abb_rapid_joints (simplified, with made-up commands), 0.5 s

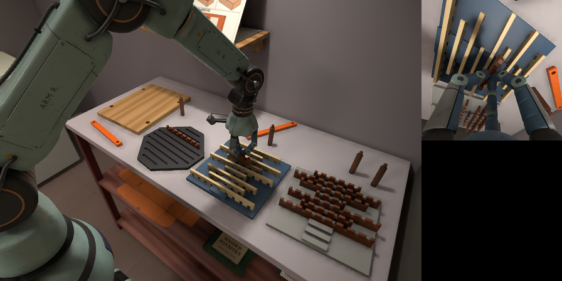R joints 19 35 93 3 46 -20, 500 -180 935, 0 0 -100, 100 -3 0, 3, tips 0 -12 147, 5 5 146, -7 5 145. Torso joints 292. Camera -14 -469 1455, 61 48 -63, 60 -80 -3
MoveAbsJ [19.5,34.6,92.8,3.2,46.2,-19.9], v10, fine, tool0;
g_MoveTo 2.7;
Set_thumb [0.0,-12.3,146.6];
Set_index [4.9,5.1,146.0];
Set_middle [-7.1,5.0,145.1];
Set_torso [292.5];

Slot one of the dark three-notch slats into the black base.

MoveAbsJ [4.0,35.5,90.7,1.0,47.1,-0.1], v300, fine, tool0;
g_MoveTo 0.0;
Set_thumb [0.0,-3.9,142.1];
Set_index [-2.5,-1.3,141.0];
Set_middle [-1.1,1.0,141.6];
